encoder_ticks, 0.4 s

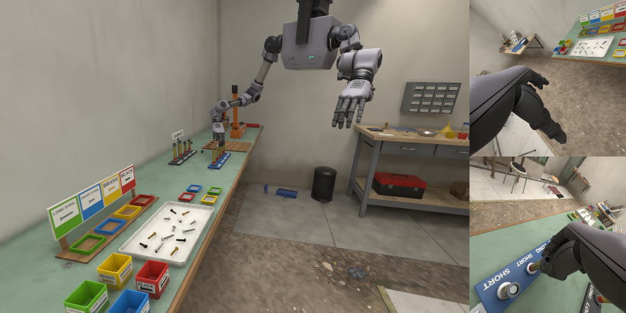R joints -3 24 84 58 -65 -67, 395 -347 95, -1 -1 -100, 57 82 -1, 11, tips 14 33 124, 22 59 125, 5 59 125, -12 43 55, -28 40 51. L joints 25 25 91 25 -79 1, 592 425 353, 0 0 -100, -100 0 0, 96, tips 15 12 123, 26 -105 124, 5 -106 125, -16 -106 122, -40 -102 103. Torso joints 717. Base. Camera 1387 642 464, -72 -63 -31, -66 75 2
2018,2322,3009,2705,1305,1283,11,14,33,124,22,59,125,5,59,125,-12,43,55,-28,40,51,2328,2331,3087,2331,1151,2055,96,15,12,123,26,-105,124,5,-106,125,-16,-106,122,-40,-102,103,717,0,0,2048

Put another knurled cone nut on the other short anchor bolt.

1902,2204,3109,2250,1549,1968,0,16,43,121,22,53,123,5,53,122,-12,43,55,-27,39,51,2328,2330,3087,2329,1152,2055,96,15,12,123,26,-105,124,5,-106,125,-16,-106,122,-40,-102,103,717,0,0,2048
